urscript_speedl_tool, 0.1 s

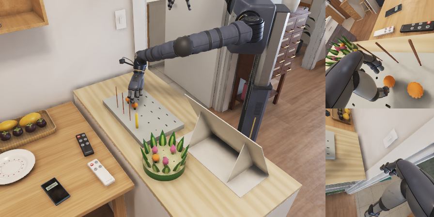R 109 504 1663, 0 100 0, -100 0 6, 96, tips 15 -12 123, 21 106 124, 4 106 125, -13 107 122, -28 104 102. L -143 854 1224, 0 100 0, 22 0 97, 39, tips 15 -20 125, 24 -73 125, 7 -74 126, -9 -40 66, -21 -39 59. Base. Camera 959, 1 60 80, 100 -2 0

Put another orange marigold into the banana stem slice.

speedl(in_tool([0.000, 0.000, 0.000, 0.00, 0.00, 0.00]), a=5) # right
rq_move(0) # right
set_thumb([0.000, 0.000, 0.000]) # right
set_index([0.000, 0.000, 0.000]) # right
set_middle([0.000, 0.000, 0.000]) # right
set_ring([0.000, 0.000, 0.000]) # right
set_little([0.000, 0.000, 0.000]) # right
speedl(in_tool([-0.004, 0.000, 0.065, 0.00, 0.00, 0.04]), a=5) # left
rq_move(152) # left
set_thumb([0.000, 0.000, 0.000]) # left
set_index([0.000, 0.000, 0.000]) # left
set_middle([0.000, 0.000, 0.000]) # left
set_ring([0.000, 0.000, 0.000]) # left
set_little([0.000, 0.000, 0.000]) # left
set_base([0.000, 0.000, 0.00])
